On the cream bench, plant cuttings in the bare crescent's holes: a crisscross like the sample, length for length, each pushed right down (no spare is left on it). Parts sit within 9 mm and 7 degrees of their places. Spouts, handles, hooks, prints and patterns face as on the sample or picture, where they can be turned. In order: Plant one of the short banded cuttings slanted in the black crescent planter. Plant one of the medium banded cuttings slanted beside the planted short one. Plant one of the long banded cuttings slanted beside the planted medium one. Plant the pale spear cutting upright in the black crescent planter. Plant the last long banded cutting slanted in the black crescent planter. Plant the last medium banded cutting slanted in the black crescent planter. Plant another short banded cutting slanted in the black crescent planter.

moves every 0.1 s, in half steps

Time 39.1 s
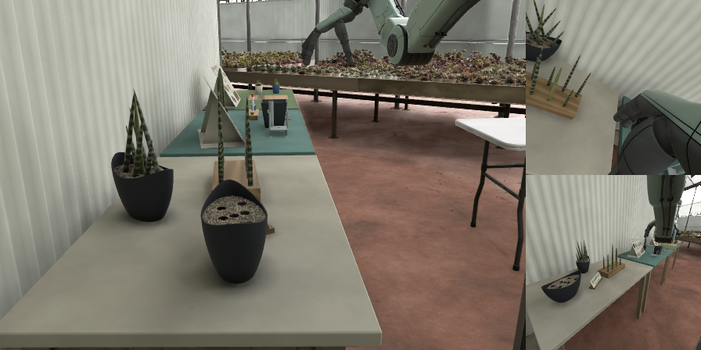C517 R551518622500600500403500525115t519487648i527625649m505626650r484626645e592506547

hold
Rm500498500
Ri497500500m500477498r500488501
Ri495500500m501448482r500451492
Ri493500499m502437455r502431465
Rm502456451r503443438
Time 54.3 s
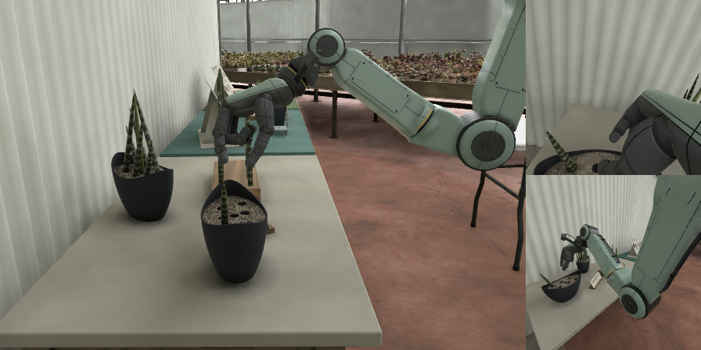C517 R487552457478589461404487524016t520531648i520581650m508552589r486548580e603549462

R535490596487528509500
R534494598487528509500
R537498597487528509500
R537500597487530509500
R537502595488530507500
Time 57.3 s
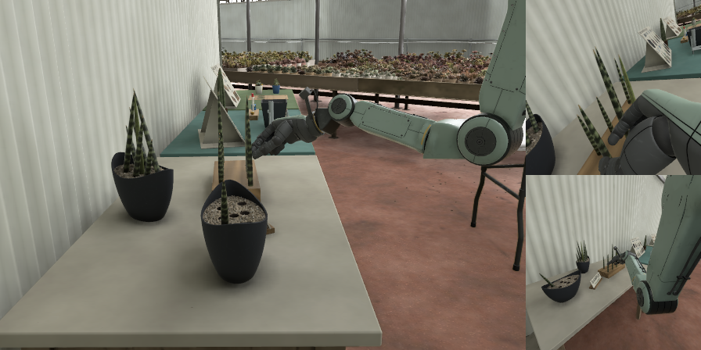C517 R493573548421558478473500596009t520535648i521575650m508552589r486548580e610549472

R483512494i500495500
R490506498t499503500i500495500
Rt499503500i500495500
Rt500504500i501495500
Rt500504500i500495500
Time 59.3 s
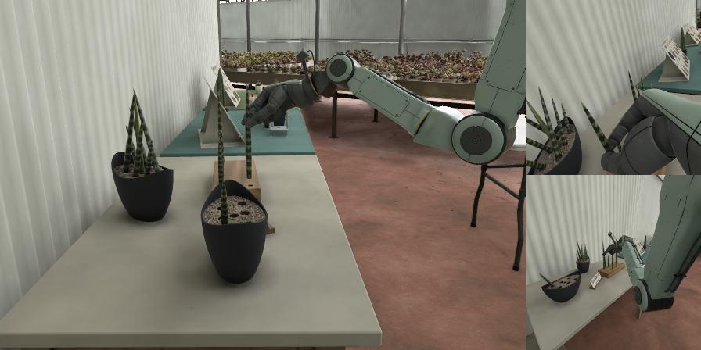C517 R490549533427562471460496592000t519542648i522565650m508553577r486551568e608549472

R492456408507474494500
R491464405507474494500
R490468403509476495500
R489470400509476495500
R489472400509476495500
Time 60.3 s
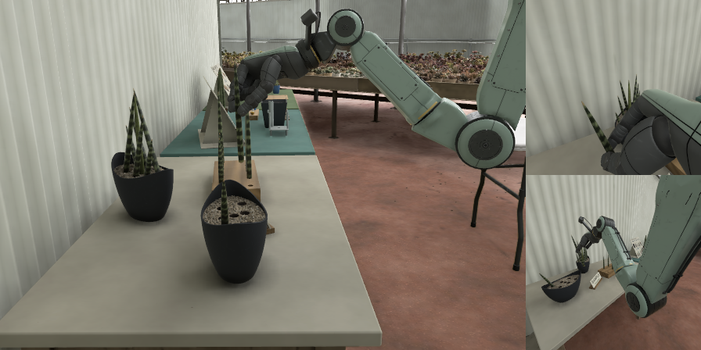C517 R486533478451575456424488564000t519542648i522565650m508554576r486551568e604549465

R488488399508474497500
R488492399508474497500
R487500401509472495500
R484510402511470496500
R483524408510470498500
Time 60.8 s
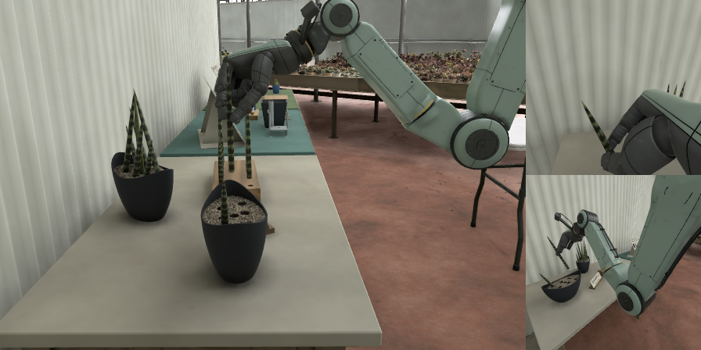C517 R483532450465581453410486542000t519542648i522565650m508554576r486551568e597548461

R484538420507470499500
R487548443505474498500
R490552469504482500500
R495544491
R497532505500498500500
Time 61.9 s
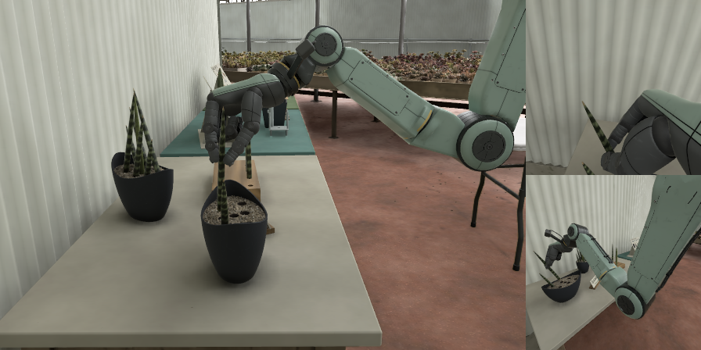C517 R480547437476584452404485522000t519542648i522565650m508554576r486551568e599548459

R497522507498502495500
R497520507498502495500
R498520508
R499520511
R499524511
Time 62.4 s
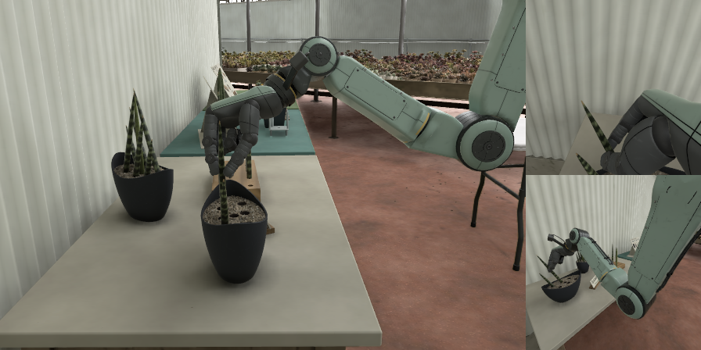C517 R480553440479584451403490524000t520542648i523565650m508554576r486551568e599548460

R499528513
R498534514
R500536515
R500534515
R499530513
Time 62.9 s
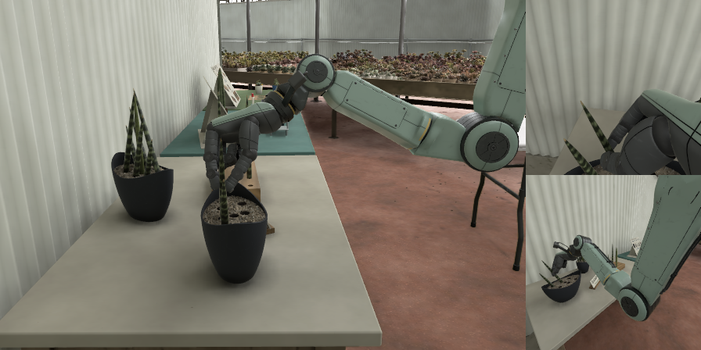C517 R479561443479584451403490524000t520542648i523565650m508554576r486551568e602549460

R499524511
R500520509
hold
hold
hold
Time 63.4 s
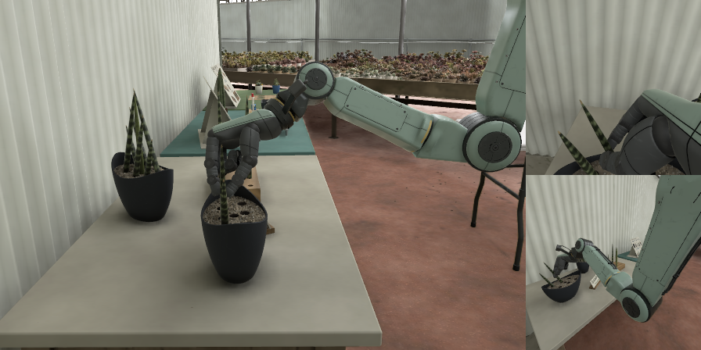C517 R479564445478584451404489524000t522542648i523565650m508554576r486551568e602549461

R499510502t500509498i501493498
R499508502t500503499i500498499
R500504500t500499500i500501500
hold
R498502499t500499500
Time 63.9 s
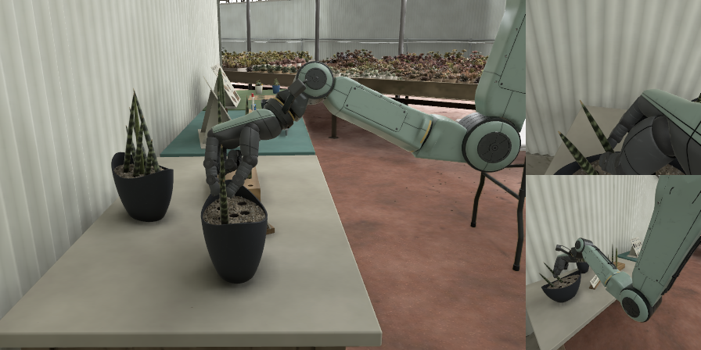C517 R479564445479584451403489524001t521540648i523566650m508554576r486551568e602549461

Rt500499500i500501500
R500500500t500497500i499503500
Rt499493500i498510500m500499503r500499503
Rt499490500i498515499m500500505r500498507
Rt499493500i498511500m500499509r500497508
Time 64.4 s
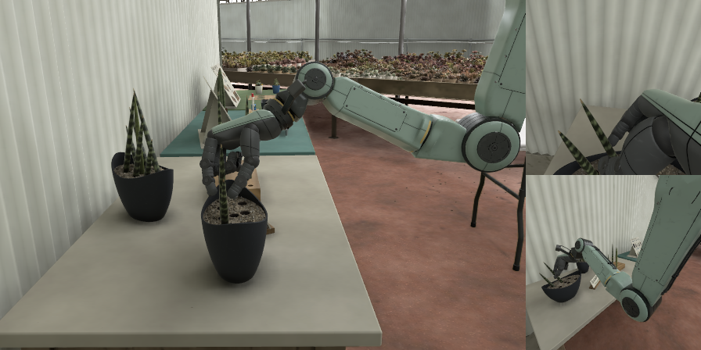C517 R479564445479585451403490524012t521533648i521576650m508553579r486550571e602549461

Rt499498500r500499507
R500498500t499501500m499501504r500499505
R503488508i500499500m500500503r500500503
R507476519i500499500m500500503r500500502
R514464535500502500500m500500503
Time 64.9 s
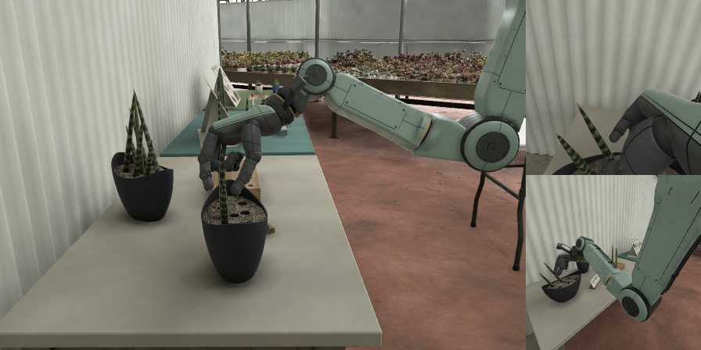C517 R480562447479585451404490524017t519531648i520581650m508553587r486548579e602549461

R520458551497506501500m500500502
R527462570494514504500m500500502
R531472585493520506500
R534480593490522507500
R537486597490524507500
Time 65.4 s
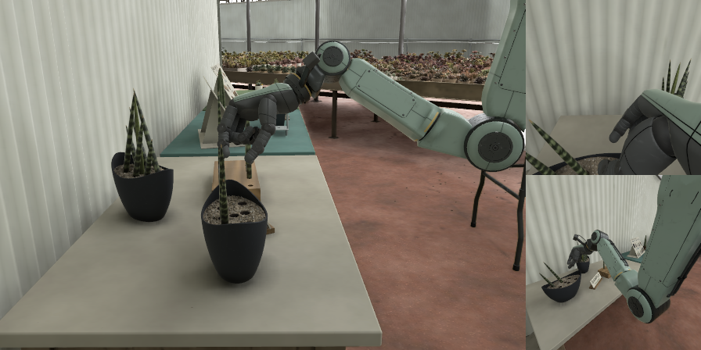C517 R487552467468580450408487538016t519531648i520581650m508553589r486548580e608550463

R536492598490526507500
R534494598489528506500
R534496598489528506500
R534498598490528507500
R531498599491528505500
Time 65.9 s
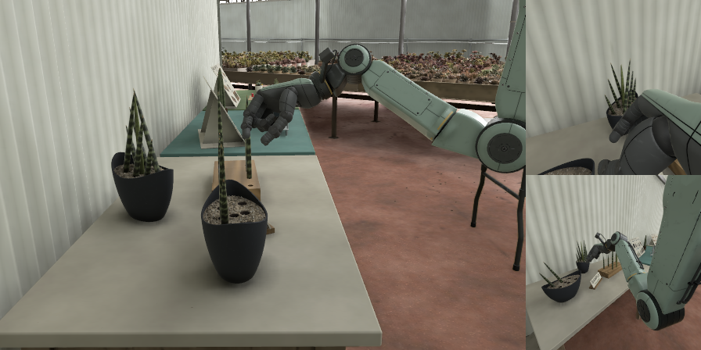C517 R496550495450573452422487562016t519531648i520581650m508553590r486548580e615551464

R532498597491528505500
R532500597491528505500
R532502597489528506500
R531502599490528507500
R531502599491528505500
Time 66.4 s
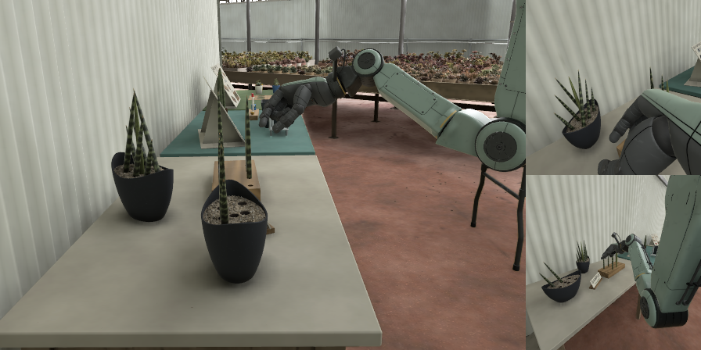C517 R504549522435565460442491581016t519531648i520581650m508553590r486548580e617551465

R527504599491526505500
R522506599491526505500
R518508599492526503500
R512514601492524503500
R498520598495522502500
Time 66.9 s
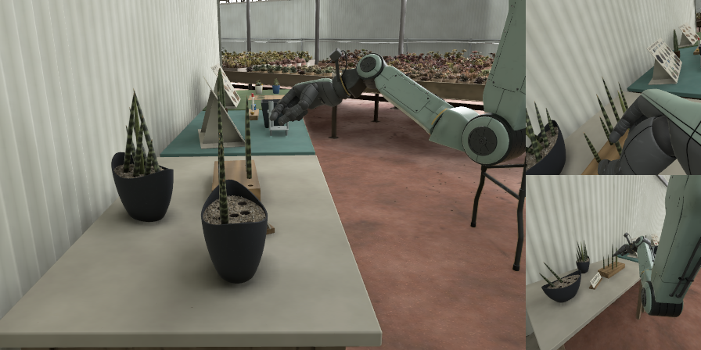C517 R510551551424559471462497593016t519531648i520581650m508553590r486548580e613549473

R485528593496518500500
R469536571497514501500
R457538549498510499500
R461530522
R471518502
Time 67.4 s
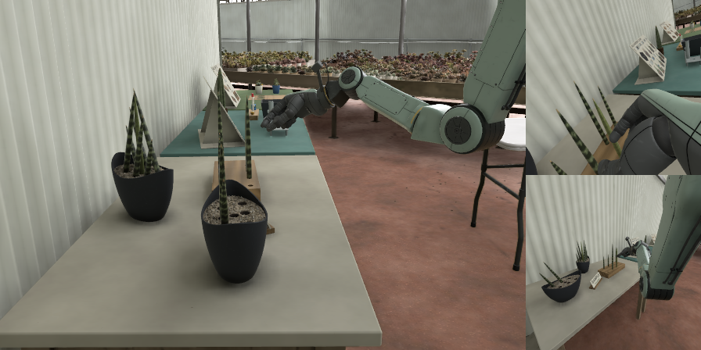C517 R502559568421557477472501596016t519531648i520581650m508553590r486548580e606546483

R485510495
hold
hold
hold
R490506498
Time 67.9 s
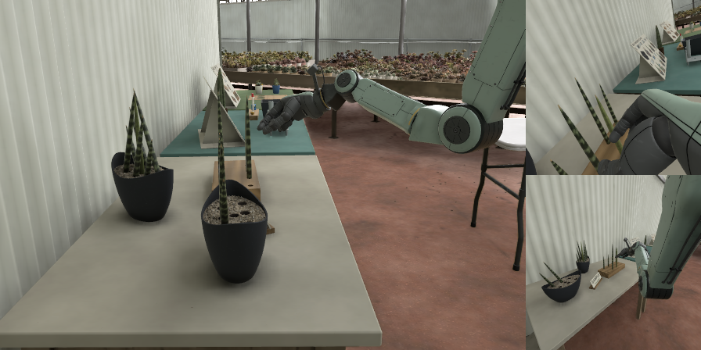C517 R500561568421558478473500596016t519531648i520581650m508553590r486548580e605546483

R481512493t500501500i500499500
R473514492t500504500i500496500
R471518491
R471518491t500504500i501495500
R475516493t500503500i501495500
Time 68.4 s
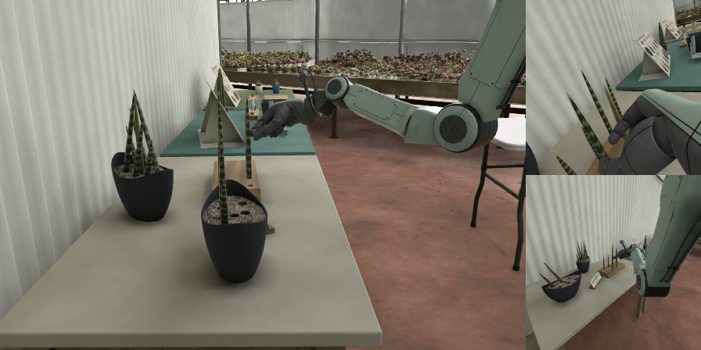C517 R494564566422558478473500596011t520535648i520578650m508553590r486548580e603546484

R478514494t500503500i501495500
R483512494t500503500i500495500
R490504498t500503500i500496500
Rt499503500i500495500
Rt500504500i501495500
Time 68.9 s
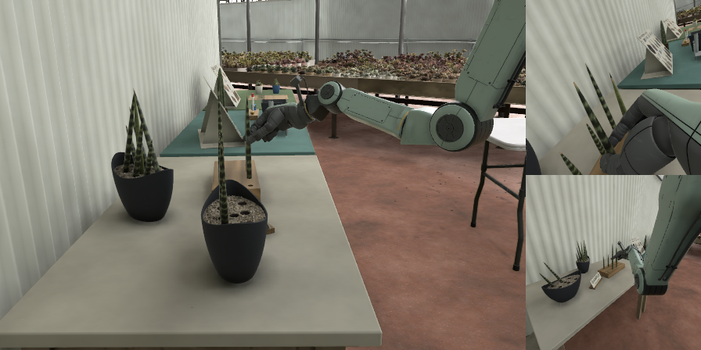C517 R489567564421558478473500596002t520540648i521569650m508553590r486548580e601545484

Rt500504500i501495500
Rt500502499i500497499
Rt501506498i501493497m500500498r500500498
Rt501511496i502489495m500499496r500500496
Rt501512497i502489496
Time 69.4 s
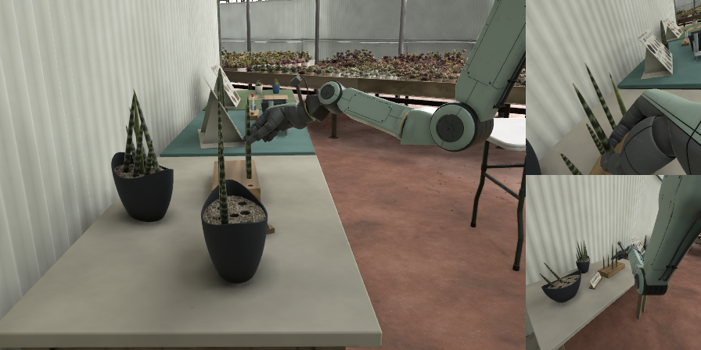C517 R489567564421558478473500596000t520541648i522566650m508552588r486549578e601545484

R500498500t501512497m500500496r500500496
R500484500t501511497m500500496r500500497
R500468500i502489496m500500496r500500497
R500454500m500500496r500501497
R499446497
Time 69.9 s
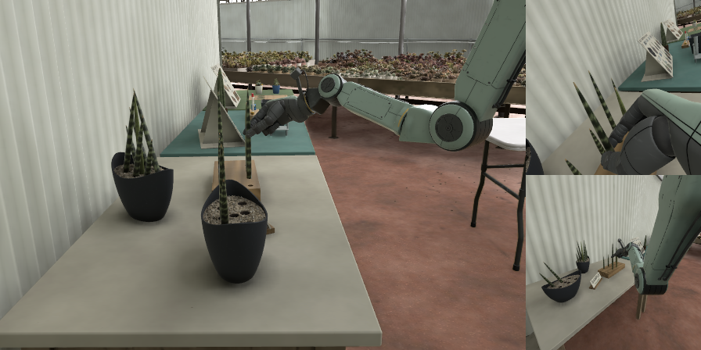C517 R489561564421558478473500596000t520543648i522566650m508552581r486549572e601545484

R498438490502498501500m500500496r500501497
R499436479504494500500
R496436456508484497500m500501497r500501497
R492438432509476495500
R491444416511472496500
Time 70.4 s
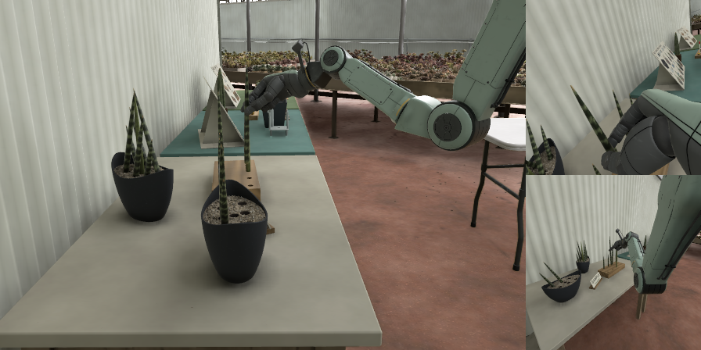C517 R489544555425561473463496593000t519543648i522566650m508553577r486551568e600545484

R492452408513468495500
R492458404513468495500
R491460401513470495500
R489464400513470495500
R488468399511472496500
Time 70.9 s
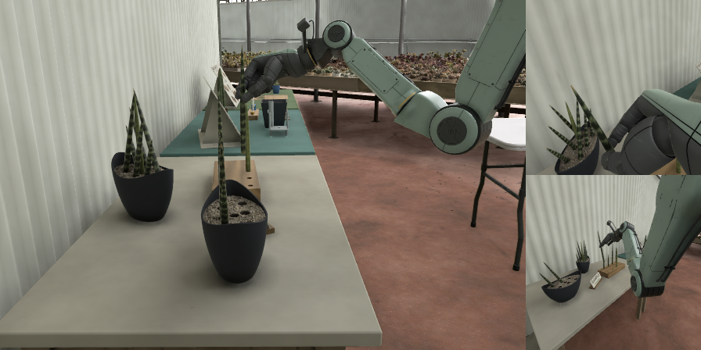C517 R487532528437568463439486578000t519543648i523566650m508553576r486551568e599546480

R488470397511472496500
R491472396511472496500
R489474396509474495500
R489478396509476495500t503510497m500501499r500501500
R489480396510476498500
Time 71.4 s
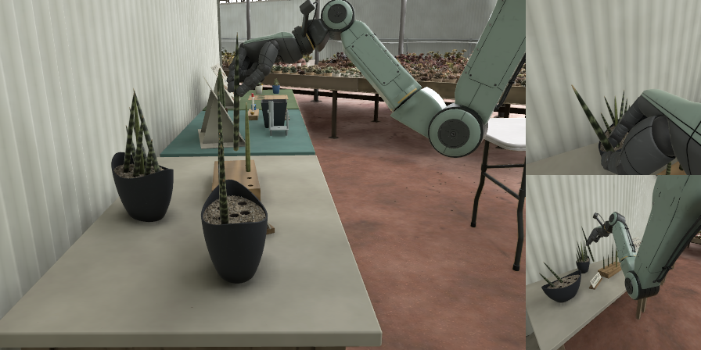C517 R485525502448574457423482562000t519543648i523566650m508553576r486551568e596546475

R487484395510478498500
R487488395508480497500
R489494396508480497500
R489502396507484499500
R489512396504488500500
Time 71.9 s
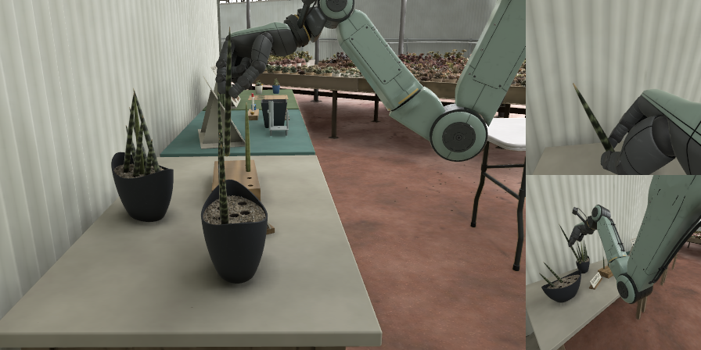C517 R482523469459580456412479543000t520543648i523566650m508554576r486552568e593546468

R490524398504490500500
R491538405504494500500
R492552428503496499500
R493562455502496501500
R494550484
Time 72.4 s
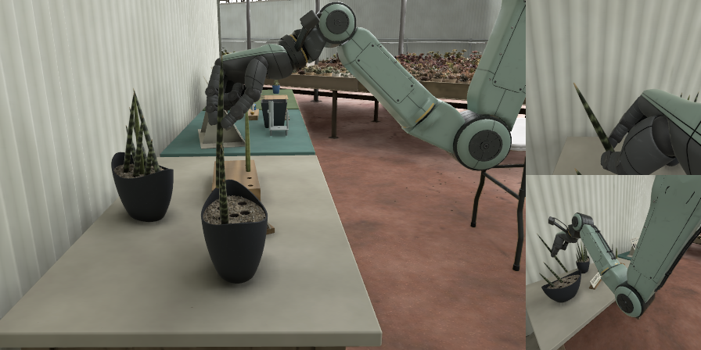C517 R480535447462582457410478537000t520543648i523566650m508554576r486552568e599548460

R498534504
R498516508
hold
hold
hold
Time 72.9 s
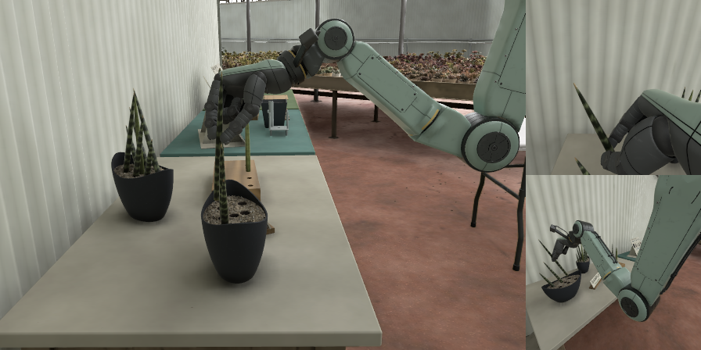C517 R479539448462581456410477537000t520543648i523566650m508554576r486552568e602549460

R500502500498502495500
R499506502497504492500
R498512504496502494500
R499516506497502496500
R498518508499502497500
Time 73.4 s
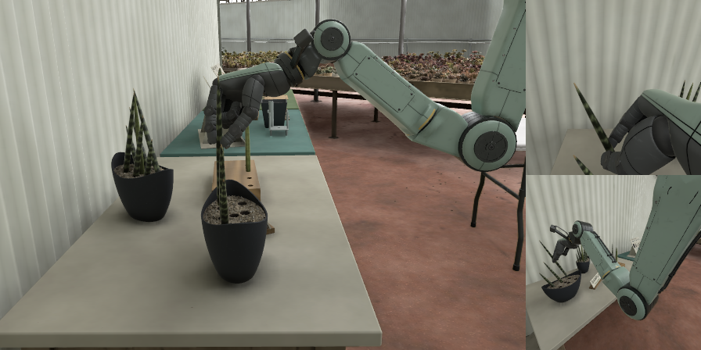C517 R479542448465582455410482539000t520543648i523566650m508554576r486552568e601549460

R500518509
R500518509
R498520508
R498524510
R499530513
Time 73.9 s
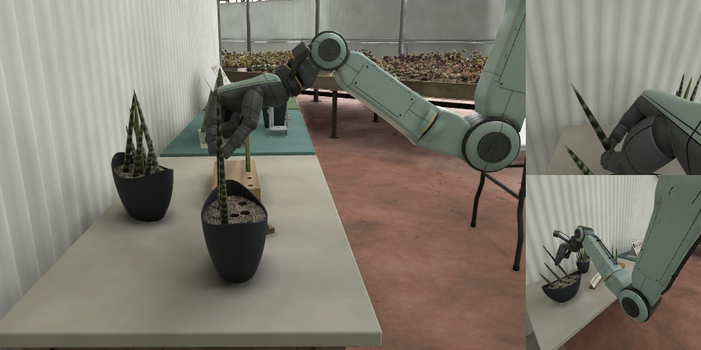C517 R479547451465582455410483539000t520543648i523566650m508554576r486552568e603549460

R498534514
R500536515
R500532515
R499528513
R498524510
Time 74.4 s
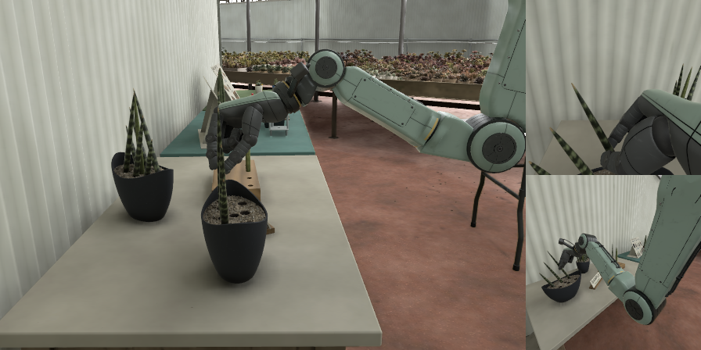C517 R479555454465582455410483539000t521543648i523566650m508554576r486552568e605549461

R498520508
hold
hold
hold
Rt500508498i500493498
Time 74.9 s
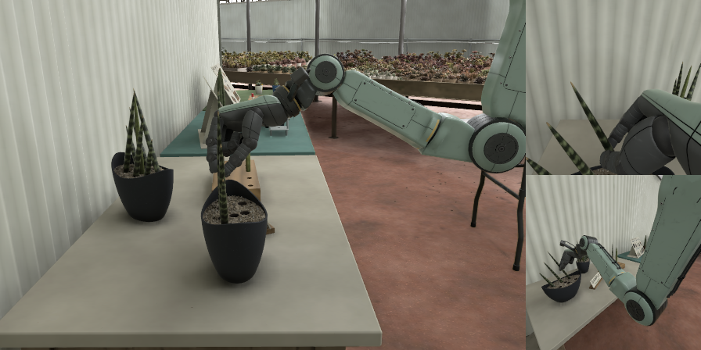C517 R478557455465582455410482539000t522543648i523566649m508554576r486552568e606550461

R499506502t500503499i500498499
R500504500t500499500i500501500
R500504500
Rt500499500
Rt500499500i500501500
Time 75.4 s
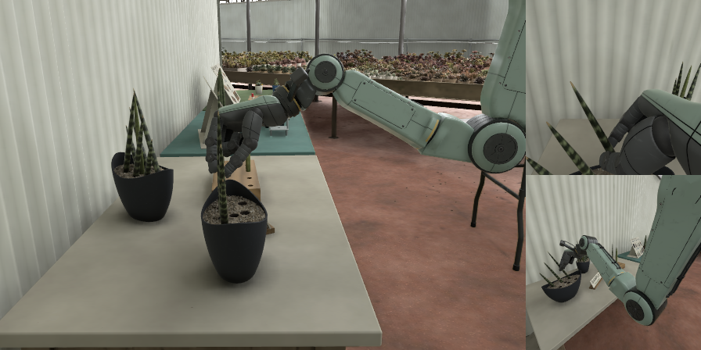C517 R478557455465582455410483539001t522541648i523568650m508554575r486552568e606550461

R500500500t500497500i500503500
Rt499493500i498510500m500498503r500499503
Rt499491500i498514500m500499505r500497507
Rt499494500i498509500m500499509r500497508
Rt499497500m500500508r500499507
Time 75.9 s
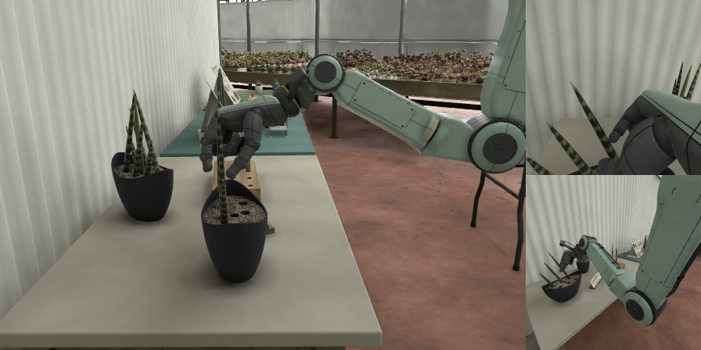C517 R478557455465582455410483539015t520532648i521581650m508553583r486548575e606550461

Rm500501505r500500505
R503494504m500500503
R507482512m499500503
R518468528r500500501
R527456546m500500502
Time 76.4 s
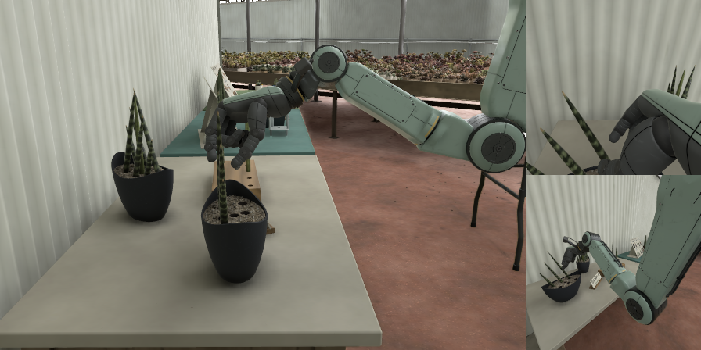C517 R480553458465582455410483539016t520531648i520581650m508553588r486549579e606550461

R531456565498504499500
R535464585496508500500m500500501
R536476598496510500500
R534486602496512498500
R531494603496512498500
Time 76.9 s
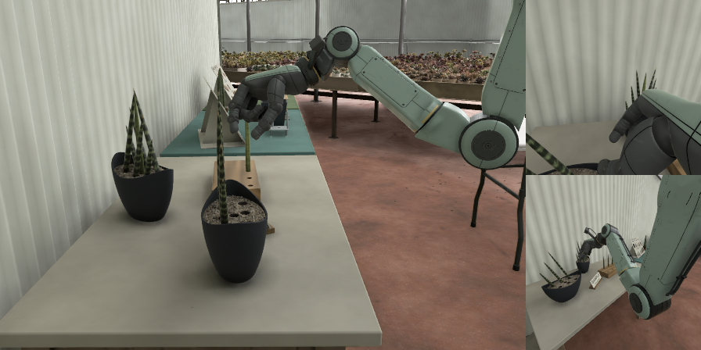C517 R491544484461581456414485548016t520531648i520581650m508552589r486549580e607549466

R531498603496514500500
R531500603496516500500
R531500603495518497500
R530502605495520497500
R529502604494520499500
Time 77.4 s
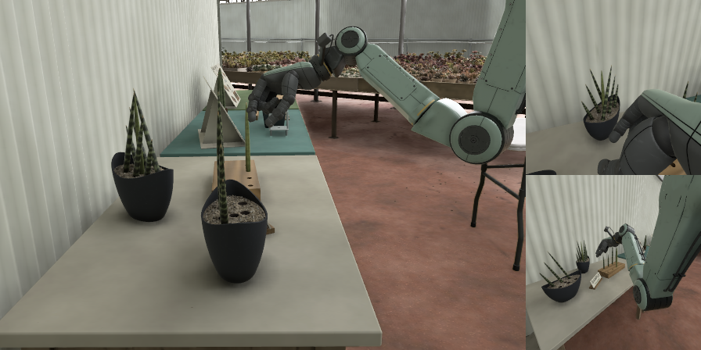C517 R499544514454578458423488562016t520531648i520581650m508552589r486549580e607549472

R529504604494522499500
R529504604495524497500
R527504603495526497500
R526506605494528499500
R524508604496528500500
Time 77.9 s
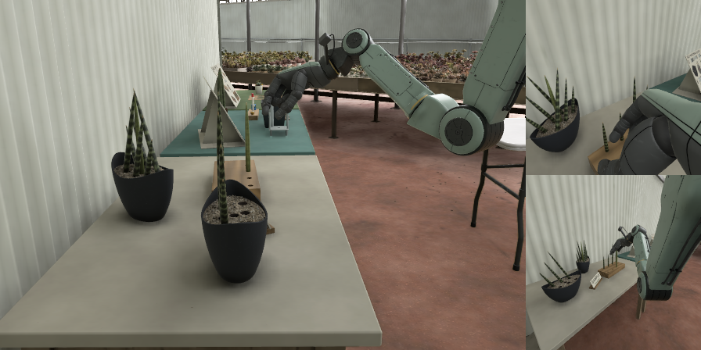C517 R506545543445576464439494579016t520531648i520581650m508552589r486549580e605547481

R521510602494528499500
R515512604495528497500
R511518604496528498500
R501524602496528498500
R489530599498528499500
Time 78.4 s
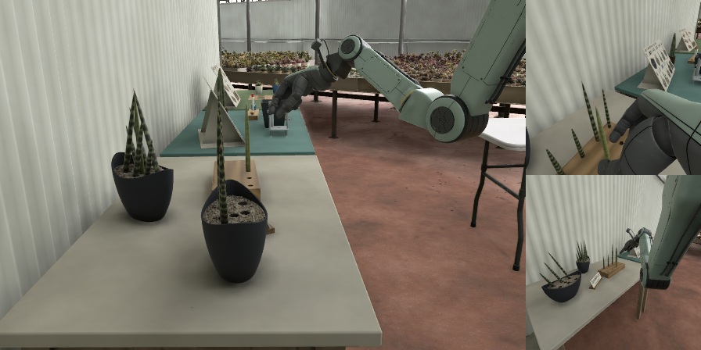C517 R508550573438575475461499592016t520531648i520581650m508552589r486549580e602543492

R475536586500524500500
R460540561500518500500
R457536535500514500500
R464526510
R475514497
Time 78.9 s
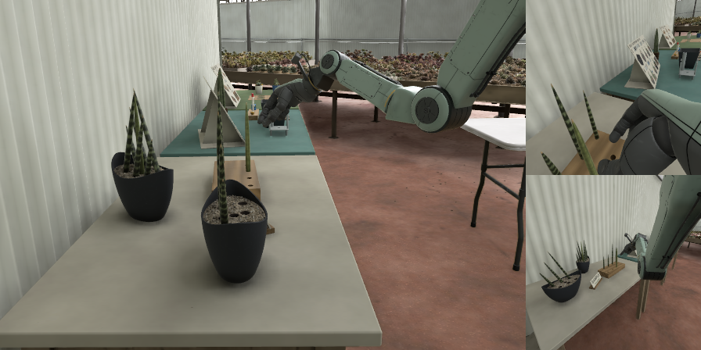C517 R499559585436574481473500596016t520531648i520581650m508552589r486549580e596539499

R489506495
hold
hold
hold
R489506495
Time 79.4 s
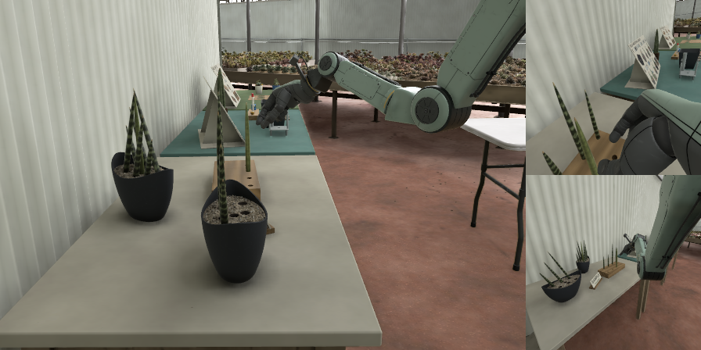C517 R499559585436574482473500596016t520531648i520581650m508552589r486549580e595539498

R481512493
R475516493t500504500i500496500
R470518493
R470518493i500496500
R473516492t499503500i500496500
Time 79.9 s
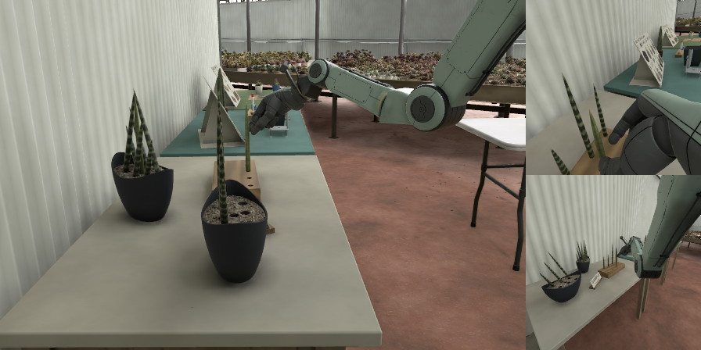C517 R491564583436574482473500596010t520535648i521577650m508552589r486549580e592538498

R477512492i500496500
R485510495t500503500i501496500
R490506498t500503500i500496500
Rt500503500i500496500
Rt500503500i500496500
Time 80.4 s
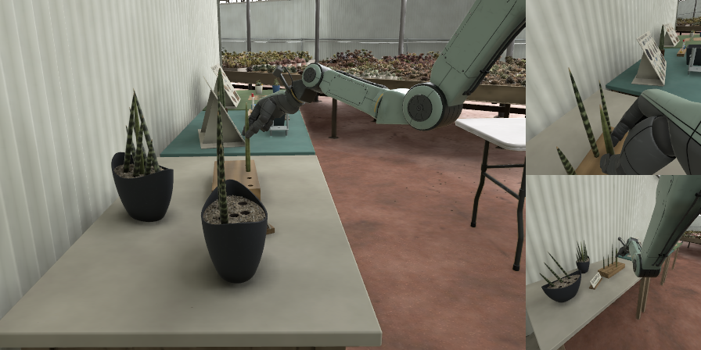C517 R488566582436574482473500596003t520540648i521571650m508553589r486549580e590537498

Rt500503500i501496500
Rt500503500i501496500
Rt500501500i500499500
Rt500505499i500495498m500500498r500500498
Rt501509497i501491496m500500496r500500496
